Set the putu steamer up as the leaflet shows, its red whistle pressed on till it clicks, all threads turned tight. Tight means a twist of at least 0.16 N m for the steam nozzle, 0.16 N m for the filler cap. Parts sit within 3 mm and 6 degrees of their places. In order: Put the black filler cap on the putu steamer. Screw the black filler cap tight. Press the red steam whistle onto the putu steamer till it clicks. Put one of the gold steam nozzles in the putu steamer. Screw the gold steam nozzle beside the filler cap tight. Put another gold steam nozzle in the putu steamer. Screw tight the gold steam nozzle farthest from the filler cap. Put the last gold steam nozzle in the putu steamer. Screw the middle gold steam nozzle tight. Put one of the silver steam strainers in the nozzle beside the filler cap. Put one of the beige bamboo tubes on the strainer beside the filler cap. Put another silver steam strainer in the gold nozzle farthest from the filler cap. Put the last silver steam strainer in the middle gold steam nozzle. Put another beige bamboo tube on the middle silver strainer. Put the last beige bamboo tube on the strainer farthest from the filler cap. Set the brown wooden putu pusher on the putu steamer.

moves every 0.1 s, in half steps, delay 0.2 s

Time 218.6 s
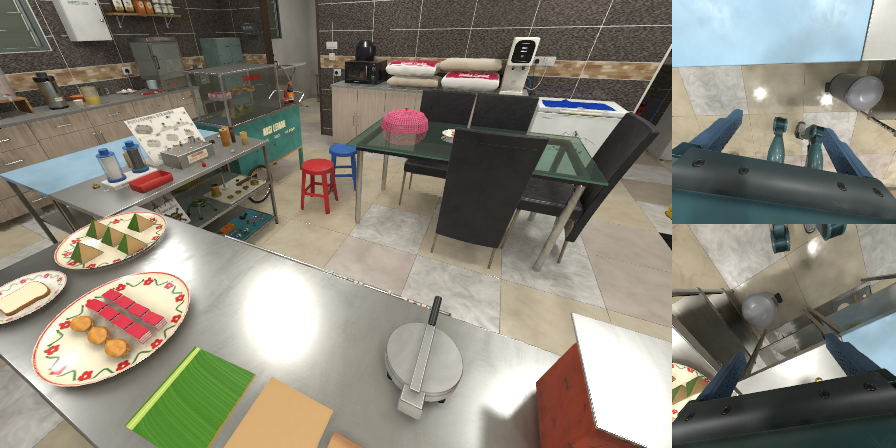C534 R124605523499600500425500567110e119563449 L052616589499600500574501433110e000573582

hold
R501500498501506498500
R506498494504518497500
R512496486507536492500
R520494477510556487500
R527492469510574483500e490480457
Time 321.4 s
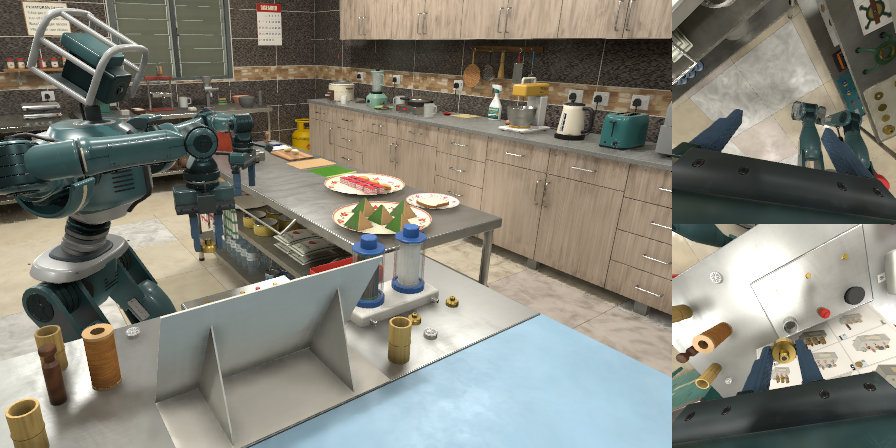C520 R442597488500600499586500551032e378547455 L429615644500600500478500402110e387568705

R568570582500412500500
R570584570500414500500
R570588564500418500500
R568588560500422498500
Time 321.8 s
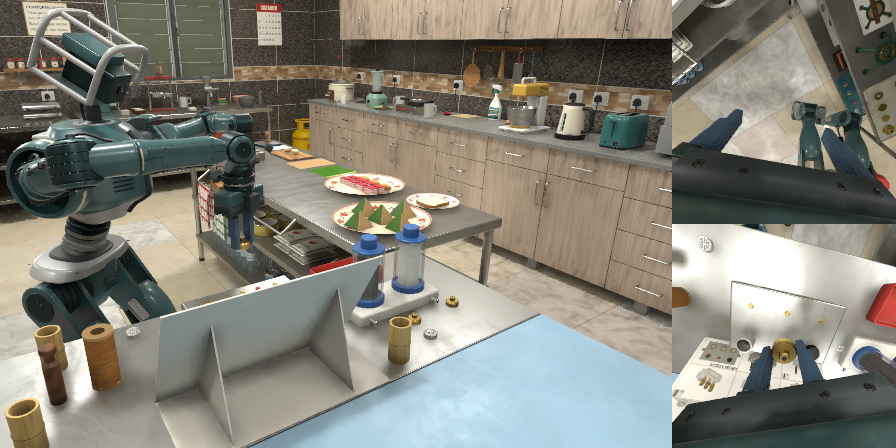C520 R456609508499600500538500593032e396553467 L429615644500600500478500402110e387568705

R564580554500426498500
R548560540500444498500
R530538524498466498500
R514518510498484498500
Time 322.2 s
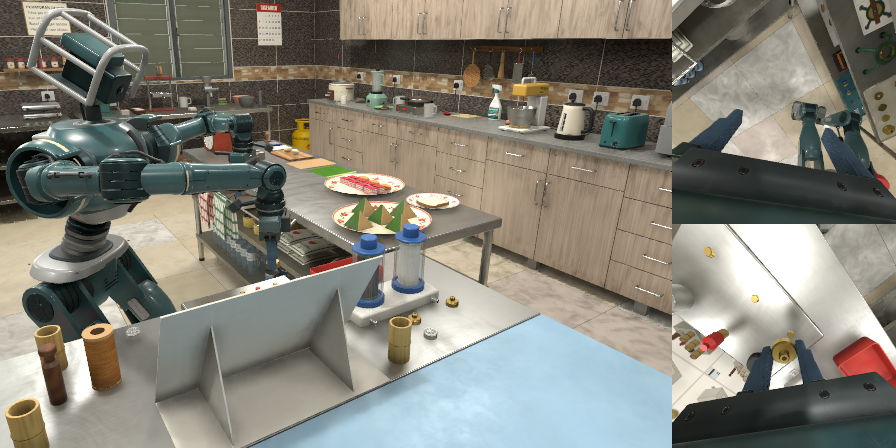C520 R469627521499600500483499598032e408563481 L429615644500600500478500402110e387568705

hold
R502500498
hold
R498500498
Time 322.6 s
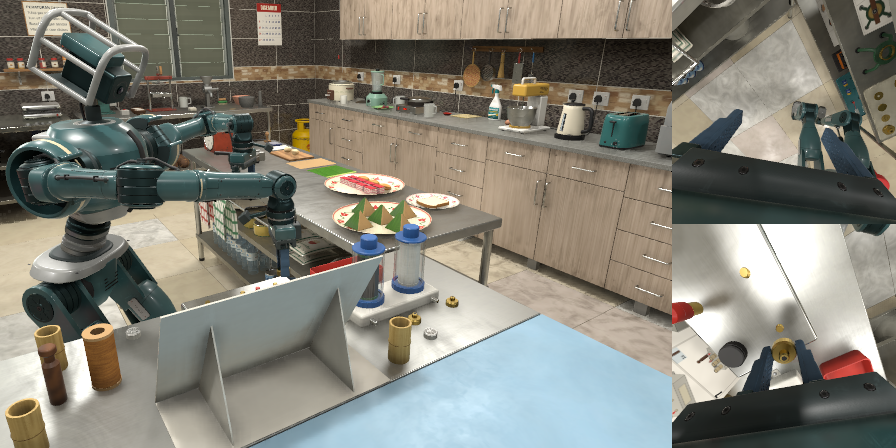C520 R472630523500600500472500596032e409565483 L429615644500600500478500402110e387568705

R490504496
R482510494
R478516492
R476518494
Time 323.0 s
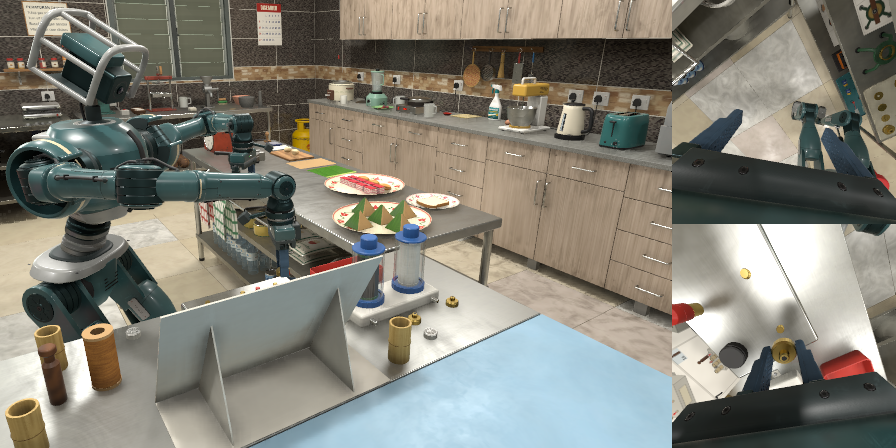C520 R471631522500600500472501596032e408565481 L429615644500600500478500402110e386568705

R484518496
R494518498
R500516500
R500514500
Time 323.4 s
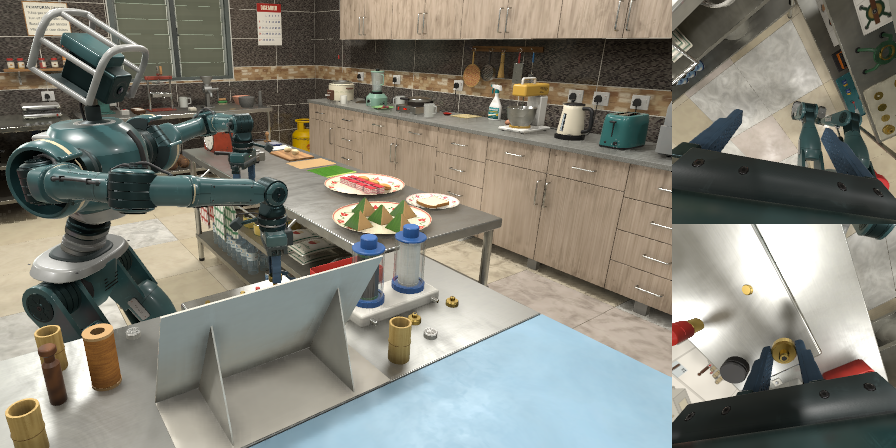C520 R467635521500600500472501596032e407566478 L429615644500600500478500402110e386568705

R500510502
hold
hold
R500508502502550500500
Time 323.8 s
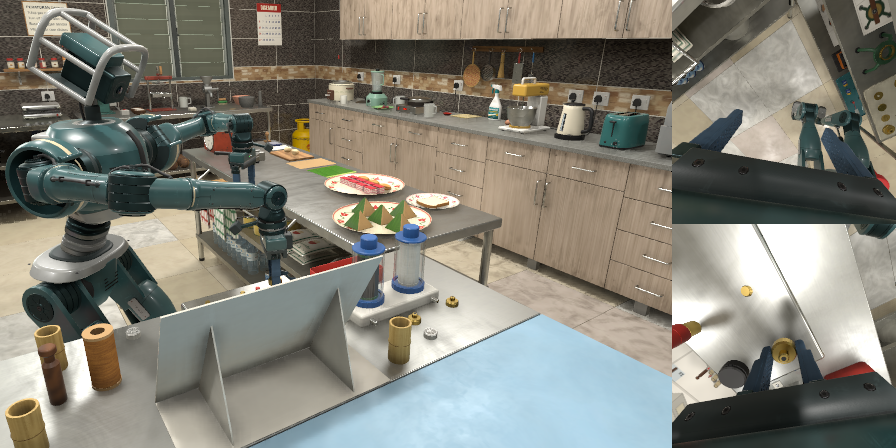C520 R467636521500600500472500596032e407567478 L429615644500600500478500402110e387568705

R500506502502600500500e502492504
R500506502502620500500
R500506502502622498500
R500506502502624498500
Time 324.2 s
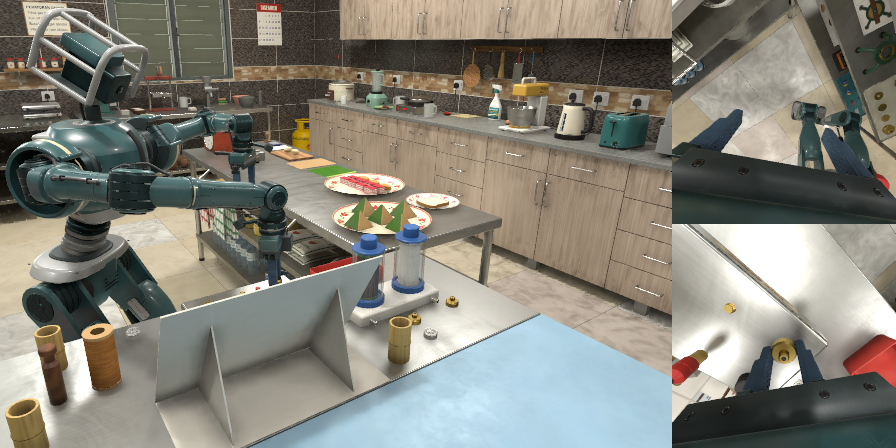C520 R467636521500600500529501596032e407565479 L429615644500600500478500402110e386568705

R500506502502622498500
R500506500502622498500e500490502
R500506500502622498500
R500506500502624498500
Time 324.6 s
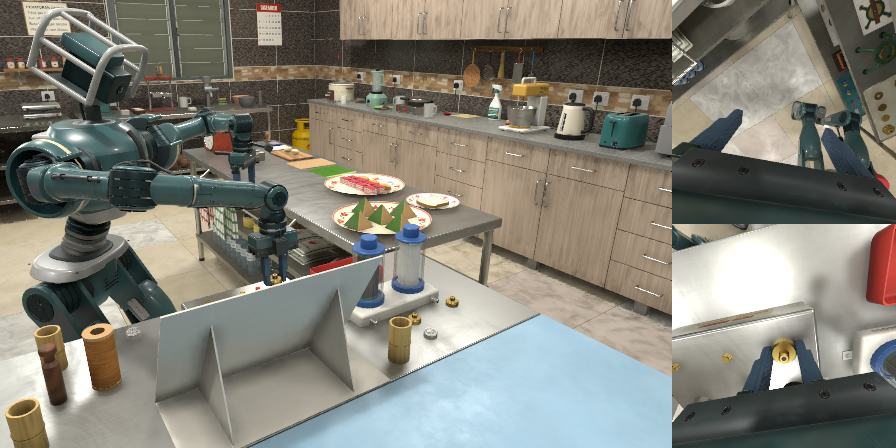C520 R467636521499600500593501538032e407564479 L429615644500600500478500402110e386568705

R500504500502624498500
R500504500500624496500
R500504500500624498500e500488504
R500504500500624498500
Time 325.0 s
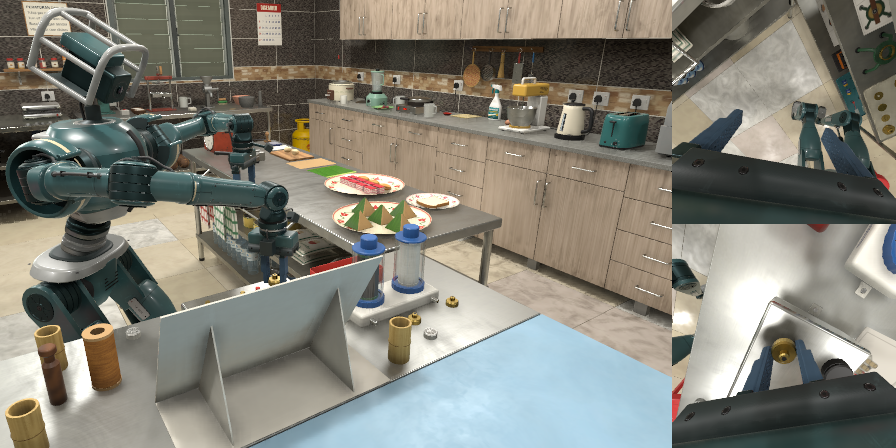C520 R467636521499600500587501451032e407563480 L429615644500600500478500402110e386568705

R500504500500622498500
R500504500500624498500
R500504500500624498500e500484506
R500504500500624498500
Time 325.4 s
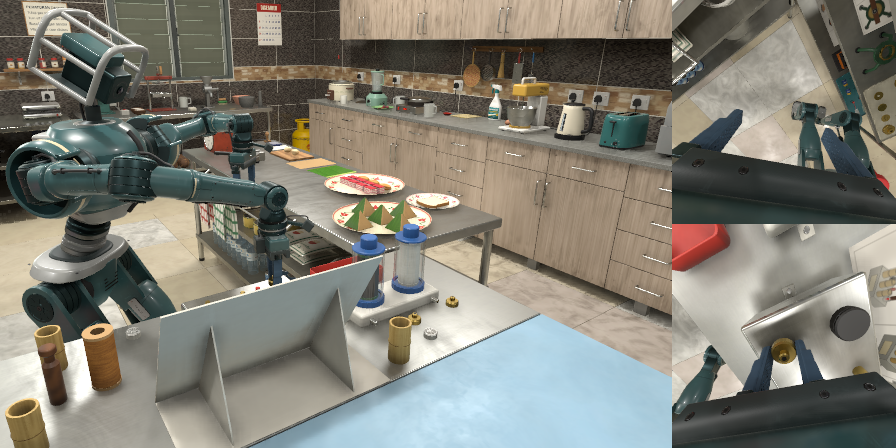C520 R467636521499600500516500401032e407560480 L429615644500600500478500402110e386568705

R500504500500622498500
R500504500502622498500
R500504500502624498500
R500504500502624498500e502482510
